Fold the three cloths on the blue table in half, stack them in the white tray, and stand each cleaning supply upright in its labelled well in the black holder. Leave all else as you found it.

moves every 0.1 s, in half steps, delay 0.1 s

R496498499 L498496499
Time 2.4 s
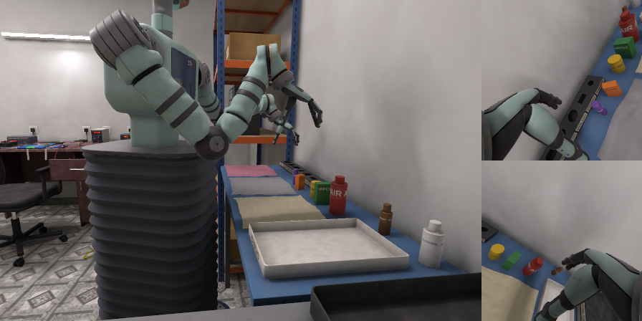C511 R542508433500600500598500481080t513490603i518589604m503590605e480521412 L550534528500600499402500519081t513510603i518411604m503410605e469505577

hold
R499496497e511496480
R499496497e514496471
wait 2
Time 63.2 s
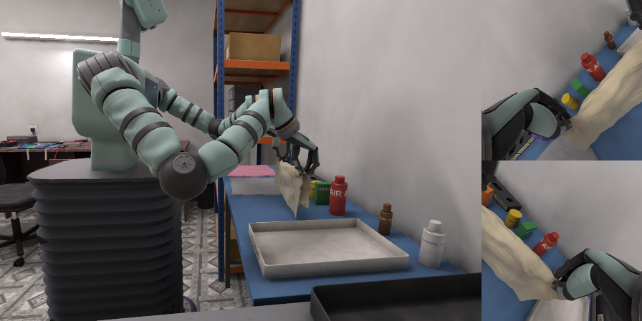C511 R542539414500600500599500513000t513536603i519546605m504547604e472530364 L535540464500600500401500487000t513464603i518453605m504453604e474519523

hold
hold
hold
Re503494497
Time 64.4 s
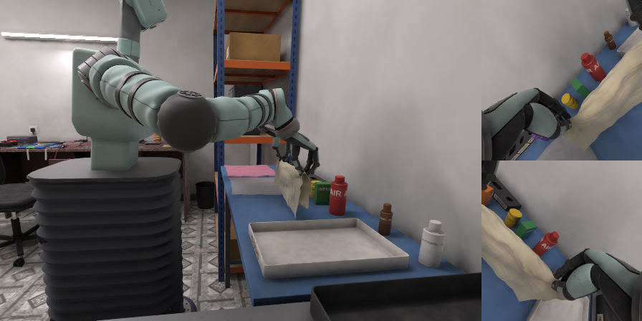C511 R542540414500600500599500513000t513536603i519546605m504547604e477504349 L535540464500600500401500487000t513464603i518453605m504453604e474518523

hold
hold
hold
hold
R497496501
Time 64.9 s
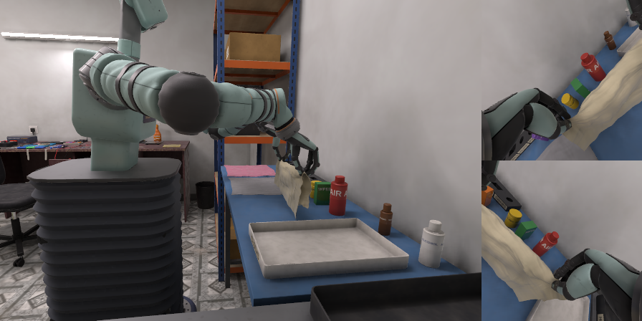C511 R542540414500600500599500513000t513536603i519546605m504547604e478497347 L535540464500600500401500487000t513464603i518453605m504453604e474519523

hold
hold
R492492506500502500500 L497494508500504500500
R484488511500506500500 L497490514500508500500
R477484518500508500500 L496488520500510500500
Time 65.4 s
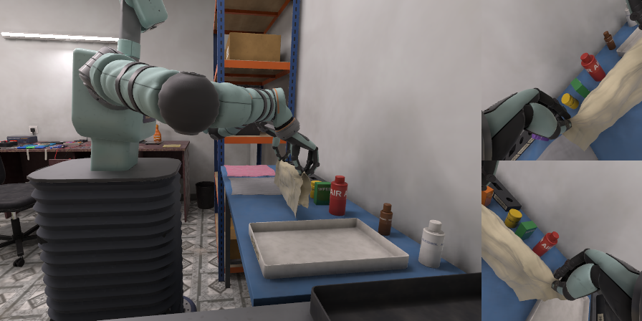C511 R541539414500600500599500512000t513536603i519546605m504547604e478497347 L535539465500600500401500489000t513464603i518453605m504453604e474519523

R474482521500508500500 L497486522500512500500
R470480526500508500500 L497484527500516500500
R465476530500510500500 L498484531500520500500
R458474537498514499500 L497484535500522500500
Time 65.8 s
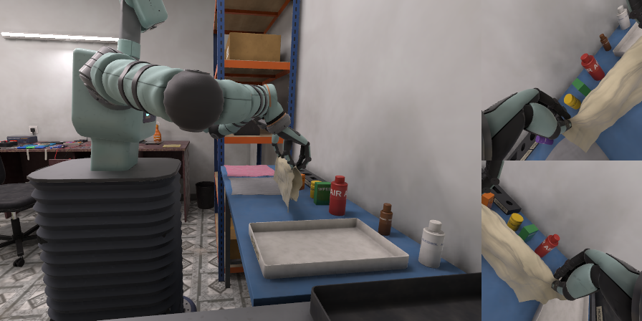C511 R536536418500600501600500506000t513536603i519546605m504547604e480496349 L535537469500600500400500498000t513464603i518453605m504453604e474518529

R452474541498516499500 L497484539500526500500
R448474548499516502500 L498482544498528499500
R444472553499518502500 L496482543500530500500
R444474555500518500500 L497486541500530500500
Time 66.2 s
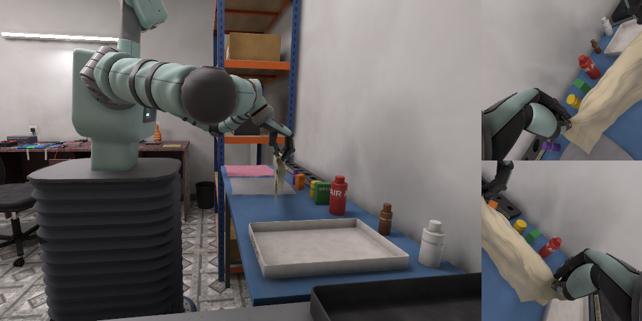C511 R526531427500600500600500495000t513536603i519546605m504547604e486493355 L535534478501600500402501518000t513464603i518453605m504453604e471517539

R445478556500518500500 L495490539500530500500
R449480552499518502500 L496492537500530500500
R451484551501516503500 L496494532499528502500
R457486547502514501500 L495496528499524502500
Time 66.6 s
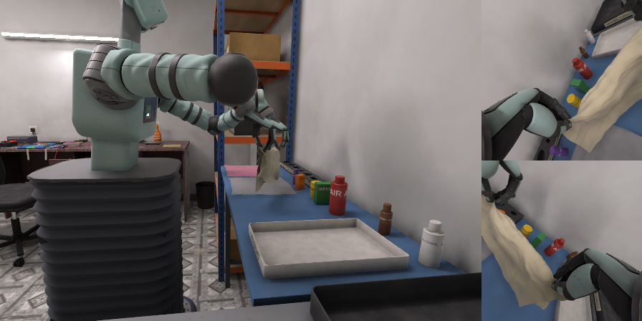C511 R515527440500600500598500481000t513536603i519546605m504547604e495484369 L535532486501600500408501540000t513463603i518453605m504453604e468516548

R464488539500512500500e516442560 L495496521500520500500
R471492530500510500500e509440554 L496496518500516500500
R474494527501508503500e501428553 L496498513500514500500
R480494523501508503500e494416549 L497500509500510500500
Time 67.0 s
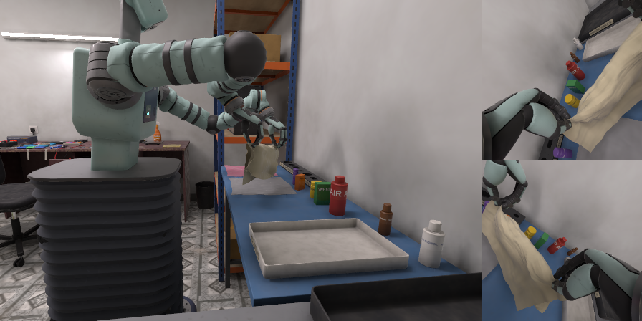C511 R507525449500600500596500471000t513536603i519546605m504547604e499467386 L534532492500600500417500556000t513463603i518453605m504453604e465515552

R486492516500506500500e488418542 L497498508500508500500
R491494508e491456527 L496498505
Re496486505
R499498497
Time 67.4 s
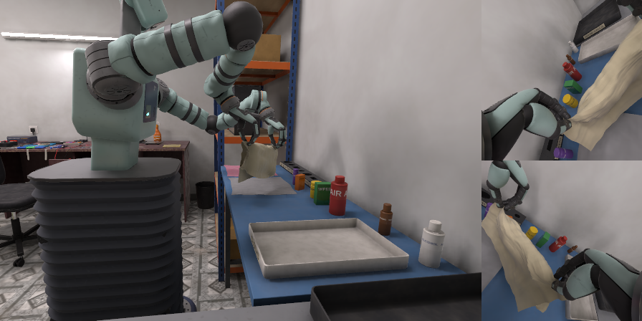C511 R504524453500600500595499468000t513536603i519546605m504547604e497455392 L534532493500600499420501560000t513463603i518453605m504453604e465515553

hold
hold
hold
hold
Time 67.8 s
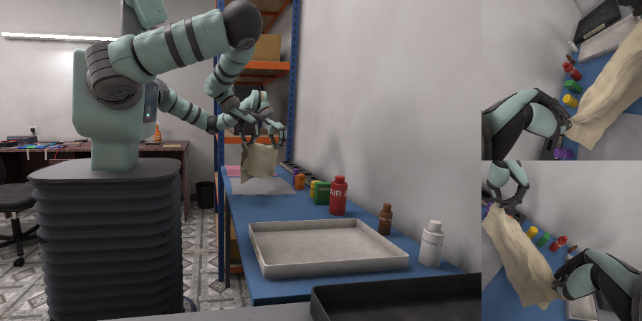C511 R504525453500600500595500468000t513536603i519546605m504547604e497455392 L534532493500600499420500560000t513463603i518453605m504453604e465515553

L499496497
R497498497
hold
hold
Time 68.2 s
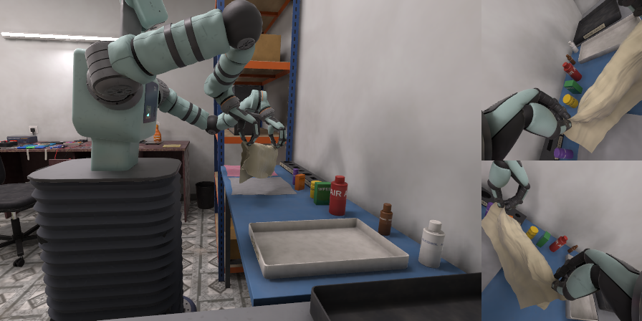C511 R504525453500600500595500468000t513536603i519546605m504547604e497455392 L534532493500600499420500560000t513463603i518453605m504453604e465515553

hold
hold
hold
hold
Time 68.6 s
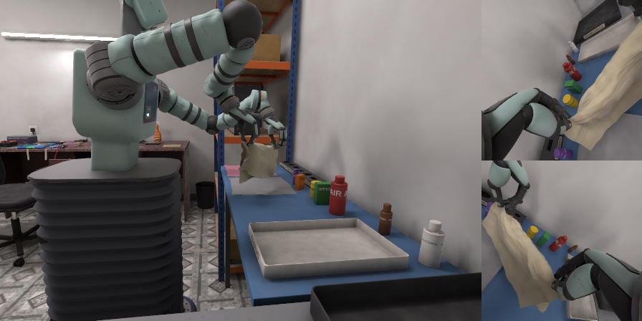C511 R504525452500600500595500468000t513536603i519546605m504547604e497455392 L534532493500600499420500560000t513463603i518453605m504453604e465515553

B500500498
B502499492
B504499481
B506498470
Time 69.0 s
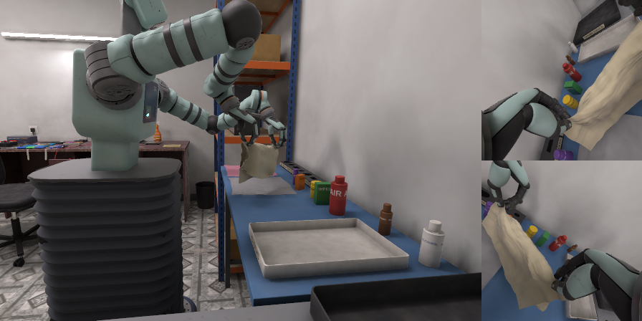C511 R504525451500600500594500467000t513536603i519546605m504547604e497455391 L535532492500600499420501560000t513463603i518453605m504453604e466515552

B508497460
B511496450
B512495442
B513494435
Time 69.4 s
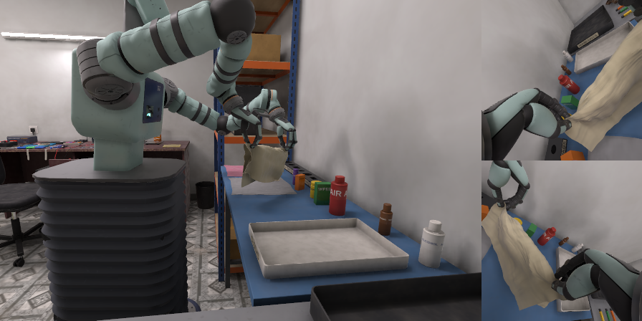C511 R507525438500600500590500456000t513536603i519546605m504547604e492455379 L542532475500600499428501569000t513463603i518453605m504453604e481515543

B514494430
B515494426
B516494424
B516494423
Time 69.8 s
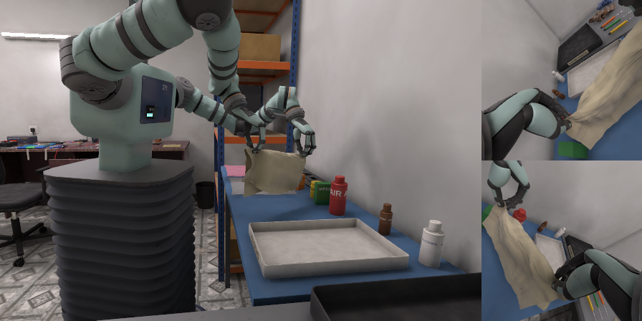C511 R507525410500600500577500436000t513536603i519546605m504547604e477455354 L550532437500600499447500585000t513463603i518453605m504453604e510515515

L498498499501500498500 B516493424
B515493427
R496496499 B514494432
B512495438
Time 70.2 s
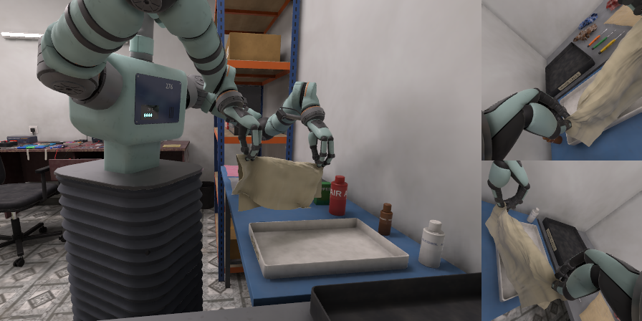C511 R503525388500600500562500422000t513536603i519546605m504547604e463455341 L550532405500600500465500594000t513463603i518453605m504453604e524515493

B511496446
B509497454
B508497463
B505498474
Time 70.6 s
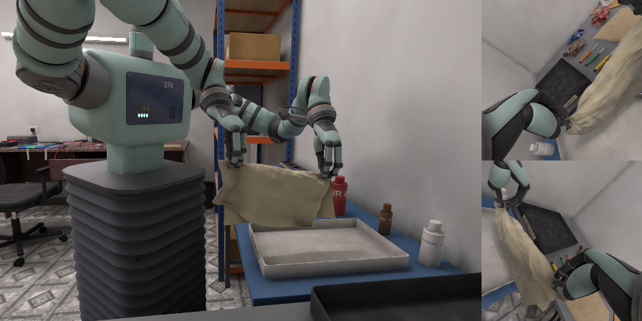C511 R494525370500600500548500412000t513536603i519546605m504547604e448455331 L544532379501600500482500598000t513463603i518453605m504453604e534515470

B503499485
L497496503
hold
hold
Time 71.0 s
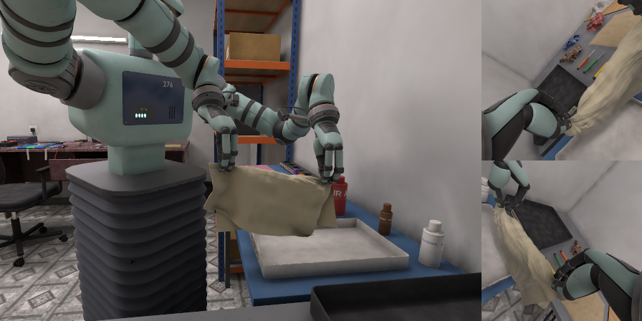C511 R491525364500600500543500410000t513536603i519546605m504547604e443455328 L541532371500600500487500599000t513463603i518453605m504453604e537515463

hold
hold
hold
hold
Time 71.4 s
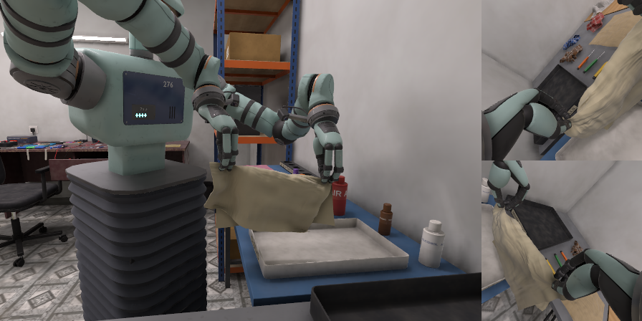C511 R492525365500600500543500410000t513536603i519546605m504547604e443455328 L542532371500600499487501599000t513463603i518453605m504453604e537515463

hold
hold
hold
hold
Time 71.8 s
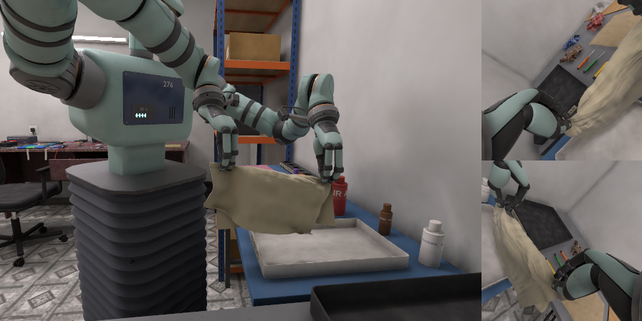C511 R492525365500600500543500410000t513536603i519546605m504547604e443455328 L542532371500600499487501599000t513463603i518453605m504453604e537515463

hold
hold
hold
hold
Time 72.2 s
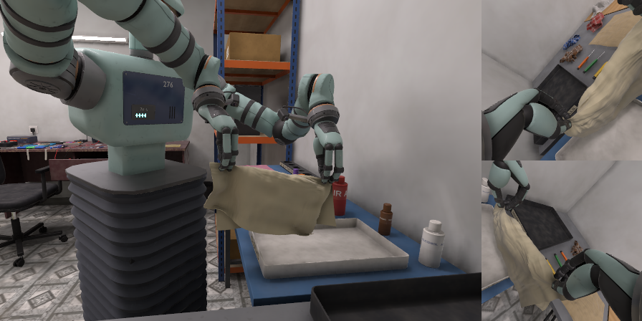C511 R492525365500600500543500410000t513536603i519546605m504547604e443455328 L542532371500600499487501599000t513463603i518453605m504453604e537515463

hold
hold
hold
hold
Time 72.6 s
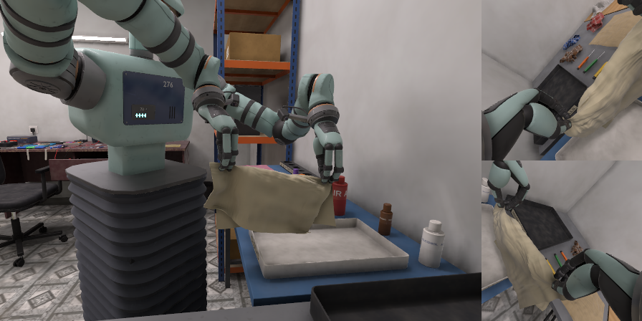C511 R492525365500600500543500410000t513536603i519546605m504547604e443455328 L542532371500600499487501599000t513463603i518453605m504453604e537515463

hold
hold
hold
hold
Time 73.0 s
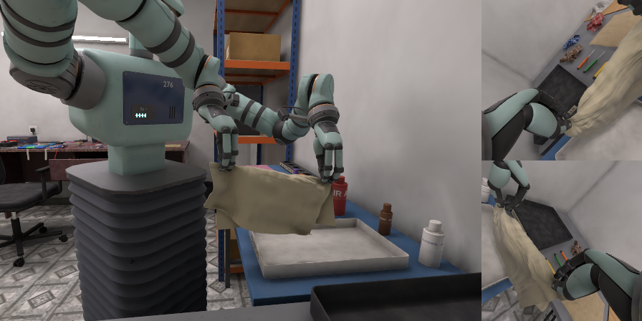C511 R492525365500600500543500410000t513536603i519546605m504547604e443455328 L542532371500600499487501599000t513463603i518453605m504453604e537515463

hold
R506498500 L506496500
R515498501 L515496501
R521498501500498500500 L521498501
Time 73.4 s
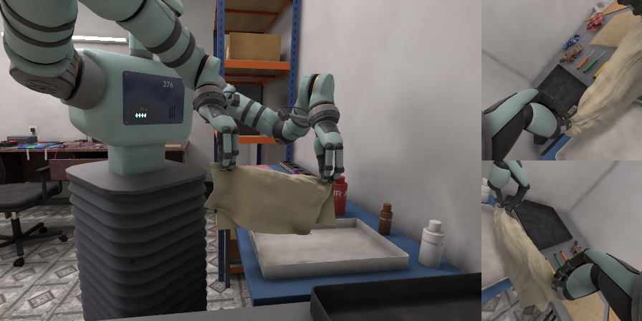C511 R492525365500600500543500410000t513536603i519546605m504547604e444455328 L542532371500600500487501599000t513463603i518453605m504453604e537515463

R525498502 L525498500
R531498502 L532496500
R536498499501498498500 L538496500
R542498499 L542498499
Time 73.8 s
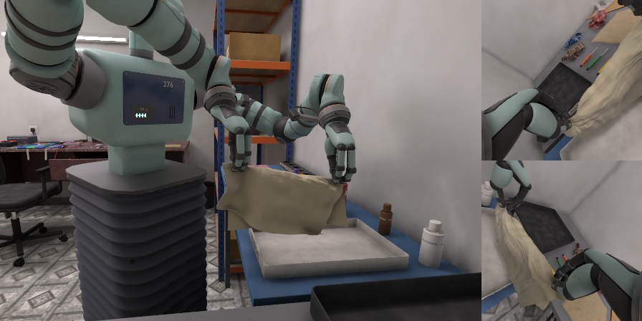C511 R498525365499600500544500410000t513536603i519546605m504547604e446457329 L548532371500600500487500599000t513463603i518453605m504453604e537514462

R545498498500498500500 L545500498
R545500498500498500500 L547500499
R545502498499498497500 L545500498
R541506497499498497500e520534511 L540504499
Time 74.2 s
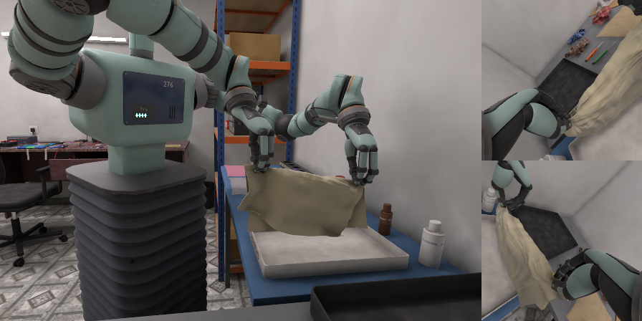C511 R509525364499600500545501411000t513536603i519546605m504547604e450461332 L559533370500600500487500599000t513463603i518453605m504453604e538512460

R537510498 L536510499
R530516498 L528516497
R524522498 L522518497
R518520498 L518518498
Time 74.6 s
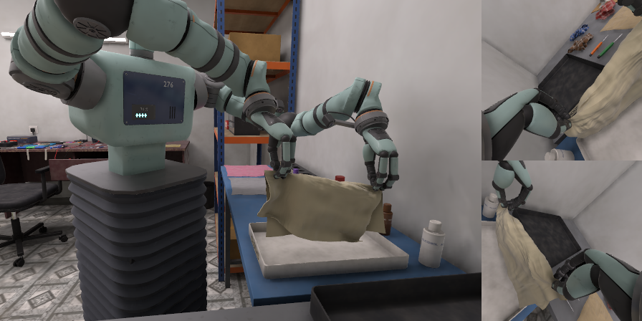C511 R518528363499600500546500411000t513536603i519546605m504547604e454466334 L567536370500600500487500599000t513463603i518453605m504453604e537511457

R511518499 L513518498
R507514498 L509514499
R506510500 L504510499
R503504499 L502504501
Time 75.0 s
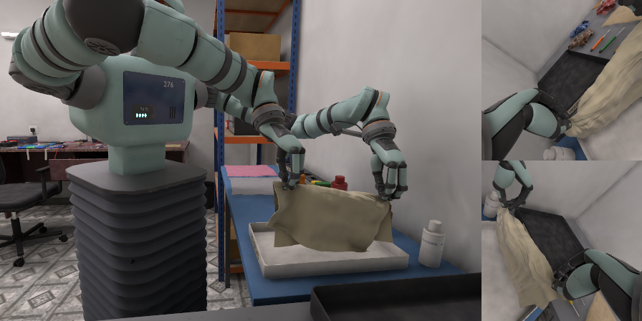C511 R521533363500600500546500411000t513536603i519546605m504547604e456471336 L571541369500600500487500599000t513463603i518453605m504453604e537511456

R498500499
hold
hold
hold
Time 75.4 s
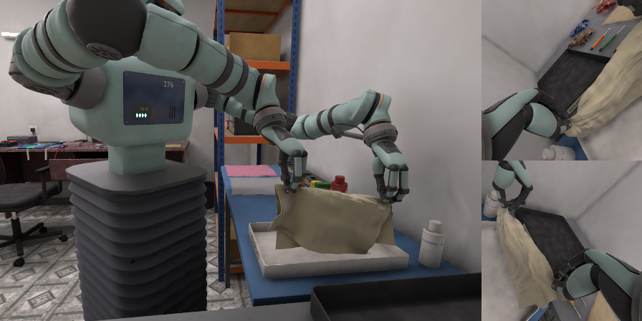C511 R522534363500600500546500411000t513536603i519546605m504547604e456472336 L572542369500600499487501599000t513463603i518453605m504453604e536512456

hold
R496496499
hold
hold
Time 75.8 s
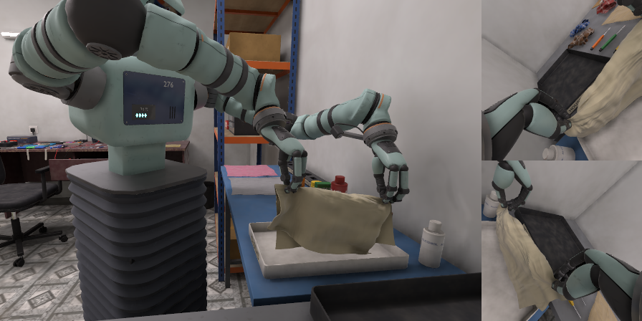C511 R522534362500600500546500411000t513536603i519546605m504547604e456472336 L572542369500600500487501599000t513463603i518453605m504453604e536512456

L496496499502502501500
hold
L497496501500500500500
hold
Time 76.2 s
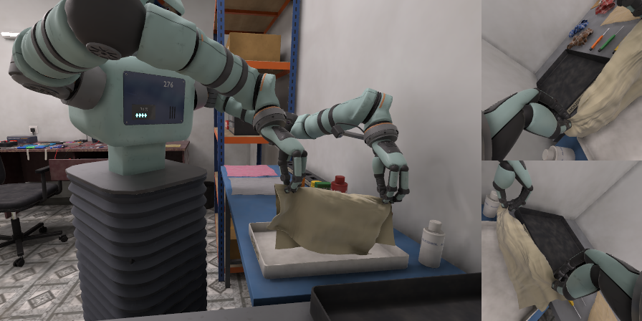C511 R522534362500600500546500411000t513536603i519546605m504547604e456472336 L572541369500600500488500599000t513463603i518453605m504453604e536511455

L497496501
hold
hold
hold
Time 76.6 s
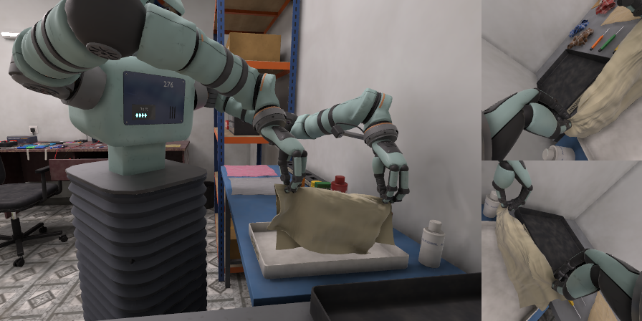C511 R522534362500600500546500411000t513536603i519546605m504547604e456472336 L572541369500600500488500599000t513463603i518453605m504453604e536511455

hold
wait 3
R498508493 L497506501
R498522487 L497516501
R498526487 L498518499
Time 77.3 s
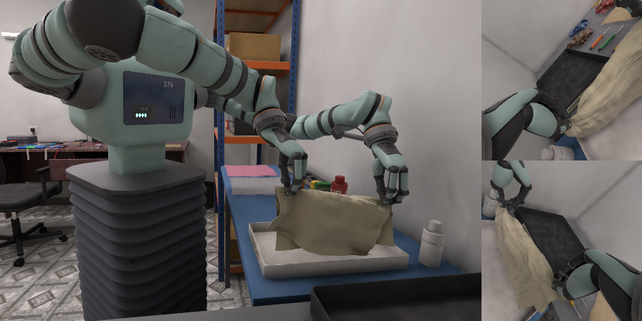C511 R522537361500600500546500411000t513536603i519546605m504547604e456474335 L572544369500600500488500599000t513463603i518453605m504453604e536512455

R499522491 L498518499
R498518499 L497520503
R496518505 L496520507
R496518507 L495518509
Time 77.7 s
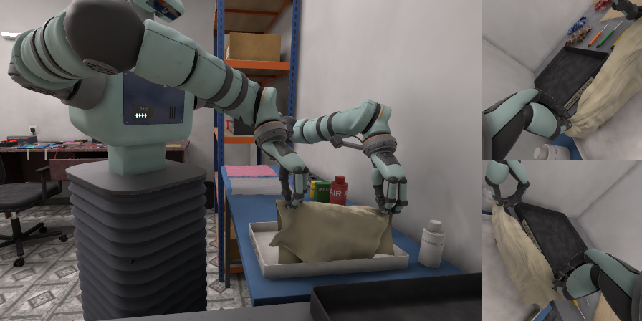C511 R522541360500600500546500411000t513536603i519546605m504547604e456476335 L572548369500600500488500599000t513463603i518453605m504453604e535514455

R497516509 L495518509
R496516511 L496518511
R494518513 L497516514
R494520511 L497512514
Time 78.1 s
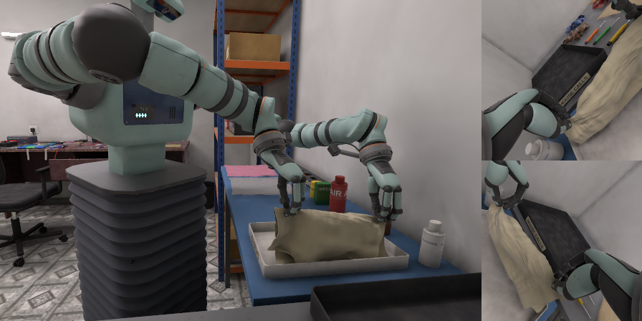C511 R522546362500600500546500411000t513536603i519546605m504547604e457479336 L572553371500600500488500599000t513463603i518453605m504453604e534517457

R497520509 L497512516
R498520506 L499514516
R497520501 L498514518
R498520499 L497514520
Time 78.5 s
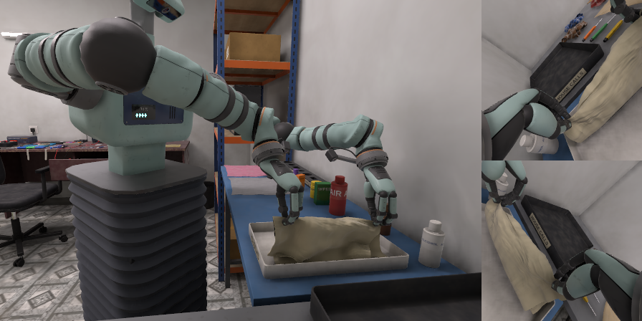C511 R522551364500600500546500411000t513536603i519546605m504547604e458483338 L572557375500600500488500599000t513463603i518453605m504453604e534519460

R498520499 L496512518
R496512499 L496508511
hold
L497496501
